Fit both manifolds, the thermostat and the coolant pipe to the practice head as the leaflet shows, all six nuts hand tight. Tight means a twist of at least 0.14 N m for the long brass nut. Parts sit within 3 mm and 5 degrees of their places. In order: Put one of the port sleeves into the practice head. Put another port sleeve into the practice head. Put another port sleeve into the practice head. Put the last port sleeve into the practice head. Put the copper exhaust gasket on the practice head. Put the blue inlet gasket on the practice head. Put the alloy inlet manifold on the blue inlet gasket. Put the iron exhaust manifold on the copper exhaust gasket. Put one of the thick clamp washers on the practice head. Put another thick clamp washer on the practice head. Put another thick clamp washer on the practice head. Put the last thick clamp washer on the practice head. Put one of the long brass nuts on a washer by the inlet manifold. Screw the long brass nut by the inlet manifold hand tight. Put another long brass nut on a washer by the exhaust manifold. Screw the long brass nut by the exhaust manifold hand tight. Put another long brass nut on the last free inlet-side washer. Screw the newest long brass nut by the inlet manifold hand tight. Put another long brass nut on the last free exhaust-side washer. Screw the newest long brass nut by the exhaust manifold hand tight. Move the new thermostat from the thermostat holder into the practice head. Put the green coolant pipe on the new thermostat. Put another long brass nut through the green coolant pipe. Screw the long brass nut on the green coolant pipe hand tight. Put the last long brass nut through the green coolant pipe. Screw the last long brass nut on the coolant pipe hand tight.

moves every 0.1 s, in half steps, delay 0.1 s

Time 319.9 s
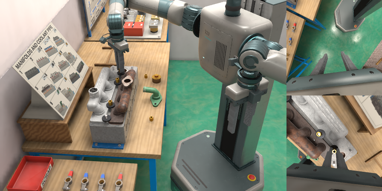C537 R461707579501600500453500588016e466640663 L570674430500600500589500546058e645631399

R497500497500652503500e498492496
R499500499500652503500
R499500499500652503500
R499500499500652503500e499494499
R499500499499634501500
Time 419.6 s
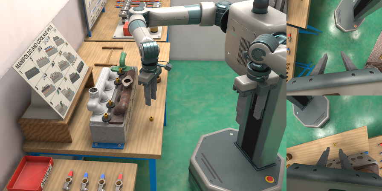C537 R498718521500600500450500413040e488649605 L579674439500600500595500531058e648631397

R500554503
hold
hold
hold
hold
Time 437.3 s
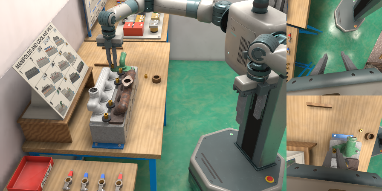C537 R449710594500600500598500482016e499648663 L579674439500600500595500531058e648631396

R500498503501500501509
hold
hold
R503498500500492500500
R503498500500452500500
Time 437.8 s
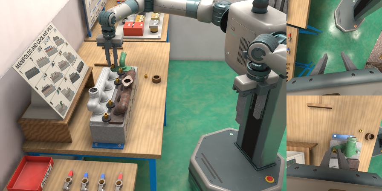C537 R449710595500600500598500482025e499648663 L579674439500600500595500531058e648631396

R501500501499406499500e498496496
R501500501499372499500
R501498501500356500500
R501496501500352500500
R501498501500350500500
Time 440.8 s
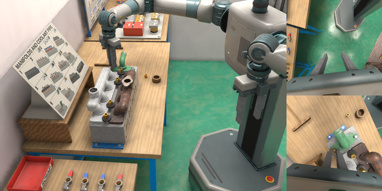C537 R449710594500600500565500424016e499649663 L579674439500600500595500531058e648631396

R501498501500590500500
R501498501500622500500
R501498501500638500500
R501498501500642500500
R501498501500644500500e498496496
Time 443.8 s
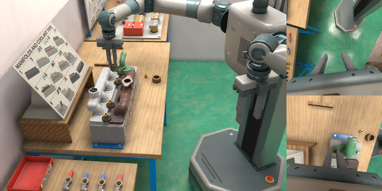C537 R449710594500600500599500483016e499648663 L579674439500600500595500531058e648631397

hold
hold
hold
R500498503500500500515
R500498503500500500509
hold
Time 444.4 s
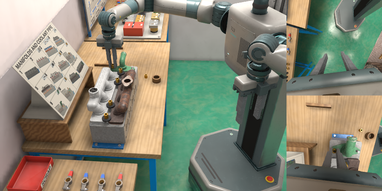C537 R449710594500600500598500480025e499648663 L579674439500600500595500531058e648632397

hold
R501498501500486500500
R501498501500444500500
R501498501500402500500
R503500500499372501500
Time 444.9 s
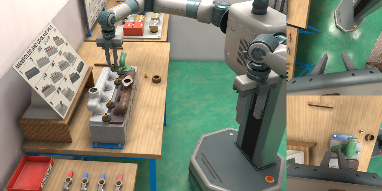C537 R449710595500600500599500490025e499648663 L579674439500600500595500531058e648632397

R503498500499360501500
R501498501500356500500
R501498501500356500500e497500494
R501500501500356500500
R501500501500356500500
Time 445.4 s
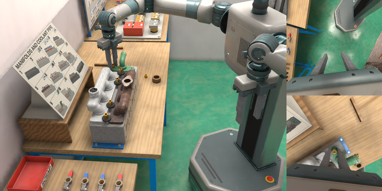C537 R449710594500600500566500575025e499649663 L579674439500600500595500531058e648632397

R501498501500356500500
R501498501500356500500
R501498501500356500500e499498499 Le497500500
R501498501500354500500
R501498501500354500500
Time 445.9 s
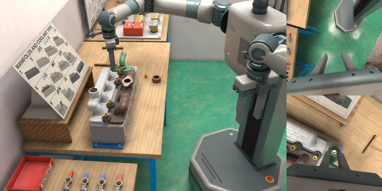C537 R449710594500600500469500595025e499649663 L579674439500600500595500531058e648632397

R501498501500354500500
R501498501499356499500
R501498501499356499500
R501498501500356500500e500500500
R501498501500356500500
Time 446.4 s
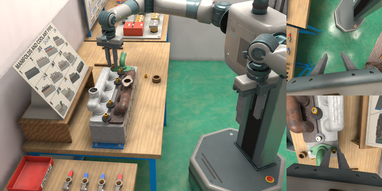C537 R449710594500600500403500522025e499649663 L579674439500600500595500531058e648632397

R501498501500356500500
R501500501500356500500
R501498501500354500500
R501498501500354500500e500496497
R501498501500354500500
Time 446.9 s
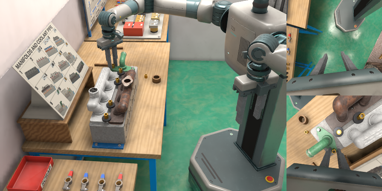C537 R449710594500600500431500428025e499649663 L579674439500600500595500531058e648631397

R501498501500356500500
R501496501500356500500
R501498501500356500500
R501500501500360500475
R501498501500396500500
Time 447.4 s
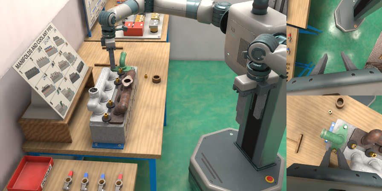C537 R449710595500600499526499403025e499649663 L579674439500600500595500531058e648632397

hold
R501498501501476501500
R501498501501498501500
R501498501501540501500
R501498501500586500500e497496494
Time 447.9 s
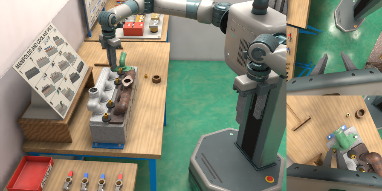C537 R449710594500600500566500425017e499650663 L579674439500600500595500531058e648632397

R501498501500620500500
R501498501500636500500
R501498501500642500500
R501498501500644500500e498496496
R501498501500644500500
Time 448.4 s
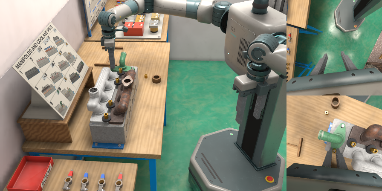C537 R449710595500600500495500400017e499649663 L579674440500600500595500531058e648631397

R503498500500644500500
R503498500500644500500
R501498499500644500500
R501498499500644500500
R501498499500646500500e497498494
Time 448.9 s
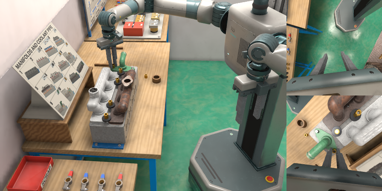C537 R449710595500600500412500453017e499649663 L579674440500600500595500531058e648632397

R501498499500646500500
R500498500500644500500
R499498499500644500500
R499498499501644501500e498498496
R499498499501644501500
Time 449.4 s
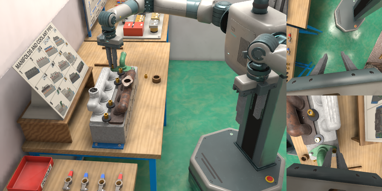C537 R449710595500600500414500551017e499649663 L579674440500600500595500531058e648631397

R499498499500644503500
R499498499500646503500
R497498500500646503500e499496499 Le499498501
R497498500500646503500
R497498500500644503500
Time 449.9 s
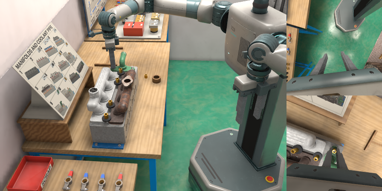C537 R449710595501600500500500600016e499649663 L579674439500600500595500531058e648631397

R497498500500644503500
R499498501501644501500
R499498501501644501500e498494496
R499498501501644501500
R499498501501644501500
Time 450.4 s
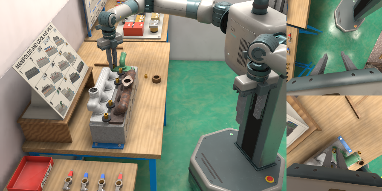C537 R449710594500600499585500552016e499649663 L579674439500600500595500531058e648631397

R499498501501616501500
R500498503500572500500
R500498503500534500500
hold
hold
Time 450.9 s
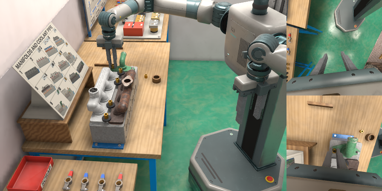C537 R449710594500600500599500483016e499648663 L579674439500600500595500531058e648631397

hold
R500498503500498500515
R500498503500498500509
hold
hold
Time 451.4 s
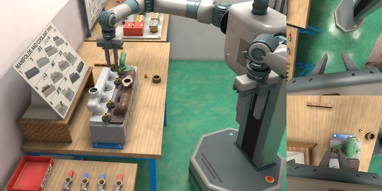C537 R449710594500600500598500482025e499648663 L579674439500600500595500531058e648631397

R501498501500490500500
R501498501500450500500
R501498501500404500500
R501500501500372500500
R503500500500358500500e498498496
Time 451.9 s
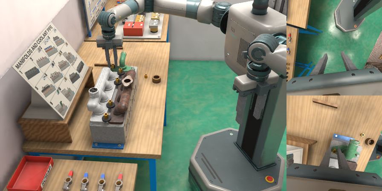C537 R449710595500600500600500505025e499648663 L579674439500600500595500531058e648631397

R503498500500354500500
R501498501499354501500
R501496501500352500500
R501498501500352500500
R501498501500352500500
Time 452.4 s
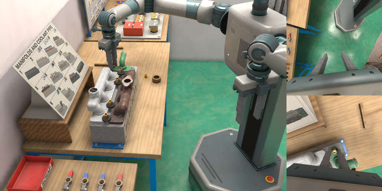C537 R449710594500600500548500588025e499648663 L579674439500600500595500531058e648632397

R501498501500354500500e500500500
R501498501500354500500
R501500501500352500500
R501500501500352500500
R501500501500352500500
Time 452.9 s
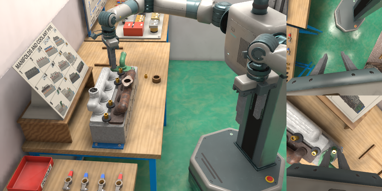C537 R449710594500600500448500585025e499649663 L579674439500600500595500531058e648631397

R501498501500352500500e500498500
R501498501500352500500 Le496502499
R501498501500352500500
R501498501500354500500e497502494
R501496501501354499500
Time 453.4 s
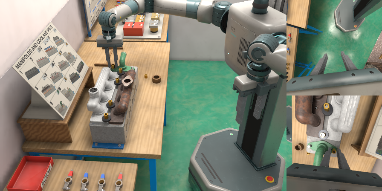C537 R449711595499600500400499497025e499649663 L579674439500600500595500531058e648632397

R501498501501352499500
R503498500501352499500
R501498501500352500500e497498494
R501498501500352500500
R501498501500352500500
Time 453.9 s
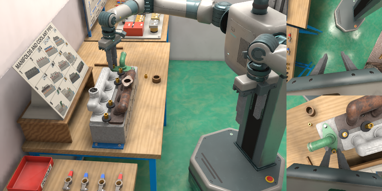C537 R449710594500600500453500412025e499649663 L579674439500600500595500531058e648632397

R501498501500354500500
R501498501500364500475
R501498501500404500500
R501498501500448500500
hold
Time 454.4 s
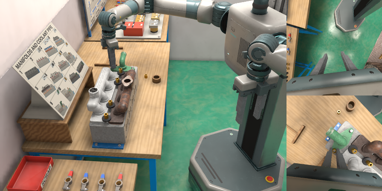C537 R449710594500600500546500411017e499650663 L579674439500600500595500531058e648632397

R501498501500506500500
R501500501500550500500e498492496
R501500501500598500500
R501500501500630500500
R501500501500644500500
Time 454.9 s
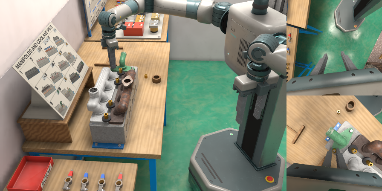C537 R449710594500600500532500405016e499649663 L579674439500600500595500531058e648632397

R501500501500648500500
R503500500500650500500
R503500500500652500500
R503500500500652500500e497500494
R501500499500652500500
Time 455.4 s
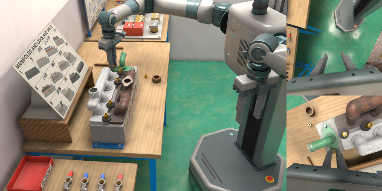C537 R449710595500600500434500425016e499649663 L579674440500600500595500531058e648632397

R501500499500650500500
R501500499500650500500
R501500499499650501500e497494494
R499500499499652501500
R499500499499652501500
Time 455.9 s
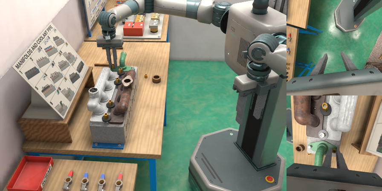C537 R449710595500600500402500522016e499649663 L579674440500600500595500531058e648632397

R499500499499652501500
R499500499500650503500
R499500499500650503500
R497500500501652501500
R497500500500652503500e497494494
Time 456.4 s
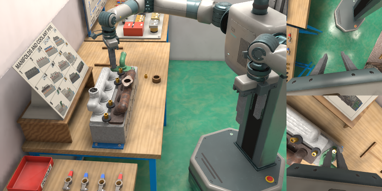C537 R449711595500600500473500596016e499649663 L579674439500600500595500531058e648632397

R497500500500652503500
R497500500500652503500
R499500501499652501500
R499500501500652500500
R500500500500642500500
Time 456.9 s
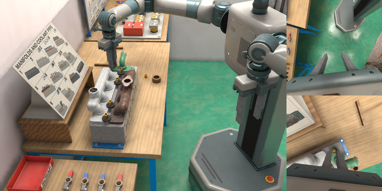C537 R449711595500600500572500570017e499648663 L579674439500600500595500531058e648632397

R501498499500600500500
hold
R500498500
hold
hold
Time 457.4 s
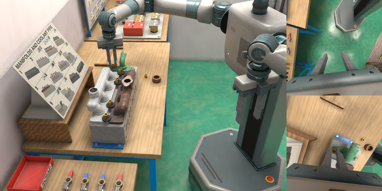C537 R449711594500600500599500513017e499649663 L579674439500600500595500531058e648632397

R499498501500506500500
R499498501500528500500
R500498500499548501500e500494500
R500498500499544501500
R500498500499528501500
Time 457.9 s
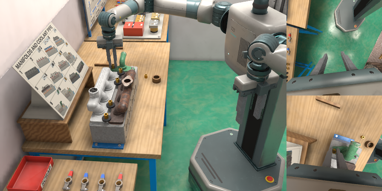C537 R449711595500600500600500500017e499649663 L579674439500600500595500531058e648631397

hold
R500498503500506500500
hold
hold
R500498503501502501515
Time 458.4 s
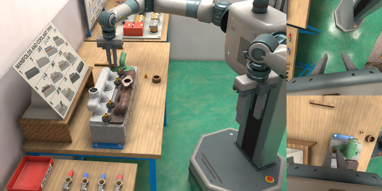C537 R449711594500600499599500489016e499648663 L579674439500600500595500531058e648631397

R500498503501502501509
hold
R503498500500500500500
R503482500500498500500
R501450501500496500500
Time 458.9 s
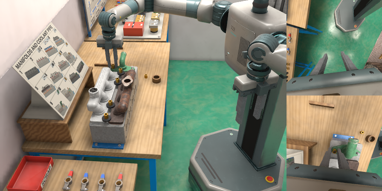C537 R449711595500600500599500488025e499648663 L579674439500600500595500531058e648631397

R501418501500480500500
R506396503500454500500
R514390505500430500500
R523398510500414500500
R536416517500408500500
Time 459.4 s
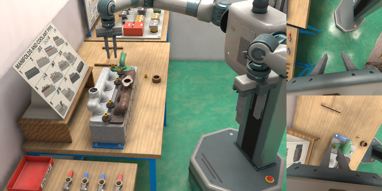C537 R450693595499600500599501515025e499642663 L579674439500600500595500531058e648631397

R549438526501406499500
R564464531501406499500
R571490535501406499500
R575512536500406500515e532510554
R574528535500406497500
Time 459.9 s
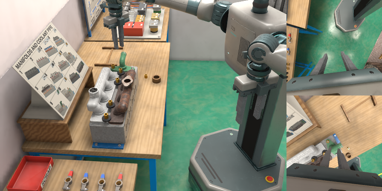C537 R461684600499600500568500573026e503638669 L579674439500600500595500531058e648631397

R572536534500406497500
R571542532500406497500
R568546532500406500500
R568548532500406500500
R568548532500406500500
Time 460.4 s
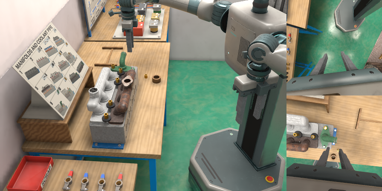C537 R475692607499600500508500600040e510643681 L579674439500600500595500531058e648631397

R567550531500406497500
R564554528500406497500e536520538
R555560526500406497500e534520537
R546570521500406500500e530524533
R536578517500408500500e525528523
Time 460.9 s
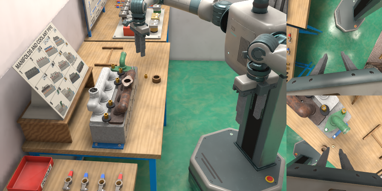C537 R487704613500600500444500583040e518648690 L579674440500600500595500531058e648631397

R526594510500414500500e518534516
R516612506499428499500e510538507
R509614502499448499500e506540503
R504598501500470500500e503532503
R503566503
